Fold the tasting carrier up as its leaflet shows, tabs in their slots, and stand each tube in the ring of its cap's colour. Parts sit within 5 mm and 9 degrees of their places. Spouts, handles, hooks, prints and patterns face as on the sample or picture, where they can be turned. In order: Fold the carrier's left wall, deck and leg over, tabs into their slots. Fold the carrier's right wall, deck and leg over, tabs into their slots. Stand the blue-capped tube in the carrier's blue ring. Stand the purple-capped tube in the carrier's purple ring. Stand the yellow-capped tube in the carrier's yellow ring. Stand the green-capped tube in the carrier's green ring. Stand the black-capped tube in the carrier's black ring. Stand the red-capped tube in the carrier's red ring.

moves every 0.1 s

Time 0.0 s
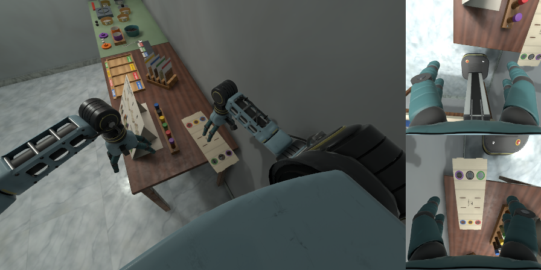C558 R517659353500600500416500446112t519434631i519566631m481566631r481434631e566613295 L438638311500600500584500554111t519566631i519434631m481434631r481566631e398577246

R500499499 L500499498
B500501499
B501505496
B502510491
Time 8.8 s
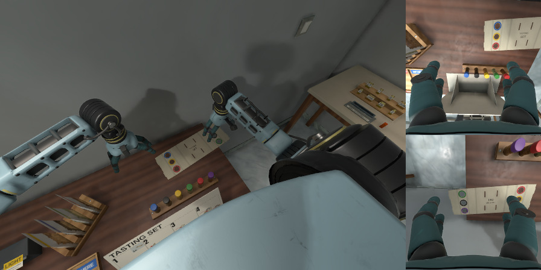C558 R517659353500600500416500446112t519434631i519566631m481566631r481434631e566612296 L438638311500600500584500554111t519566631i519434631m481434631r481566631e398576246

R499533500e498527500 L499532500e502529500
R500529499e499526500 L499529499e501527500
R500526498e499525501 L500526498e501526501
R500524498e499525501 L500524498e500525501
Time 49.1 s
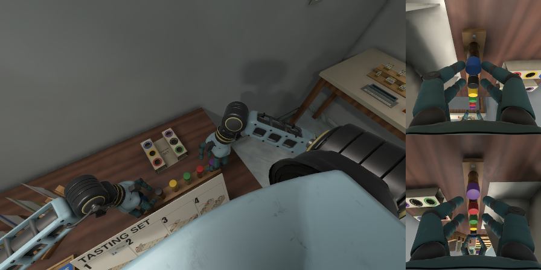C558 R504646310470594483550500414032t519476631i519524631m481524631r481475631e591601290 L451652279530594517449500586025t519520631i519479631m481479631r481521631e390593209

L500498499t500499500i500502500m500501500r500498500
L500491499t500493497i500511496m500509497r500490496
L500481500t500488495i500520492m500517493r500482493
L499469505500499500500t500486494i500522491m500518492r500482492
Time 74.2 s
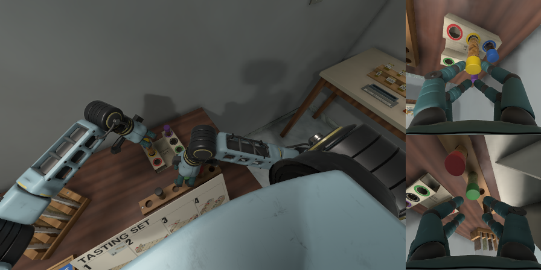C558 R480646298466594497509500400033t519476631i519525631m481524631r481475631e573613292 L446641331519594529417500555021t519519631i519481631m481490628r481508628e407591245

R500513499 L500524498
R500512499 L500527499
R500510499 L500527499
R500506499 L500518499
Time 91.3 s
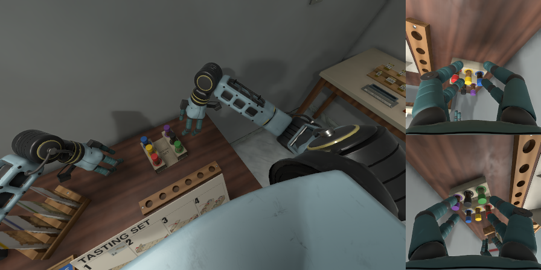C558 R486634343466594493522500402055t519464631i519536631m481535631r481465631e567604309 L420638307522594526424500565033t519525631i519475631m481475631r481524631e389588218

R529495519
R517497511
hold
hold
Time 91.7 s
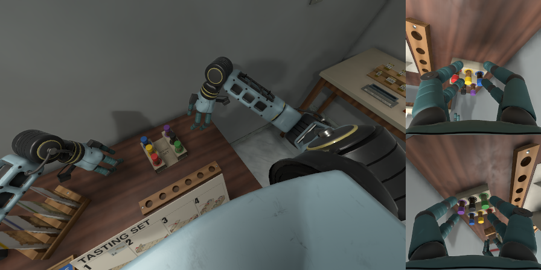C558 R492633347466594493522500402055t519464631i519536631m481535631r481465631e572601310 L420638307522594526424500565033t519525631i519475631m481475631r481524631e389588218

hold
hold
hold
hold
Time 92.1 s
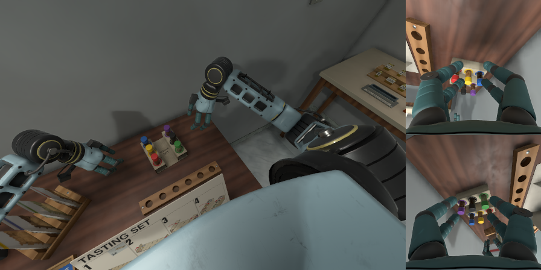C558 R492633347467594493522500402055t519464631i519536631m481535631r481465631e572601310 L420638307522594526424500565033t519525631i519475631m481475631r481524631e389588218

hold
hold
hold
hold
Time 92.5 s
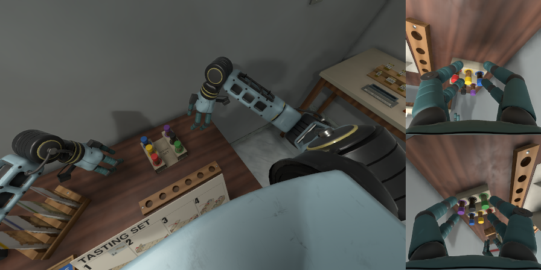C558 R492633347467594493522500402055t519464631i519536631m481535631r481465631e572601310 L420638307522594526424500565033t519525631i519475631m481475631r481524631e389588218

done
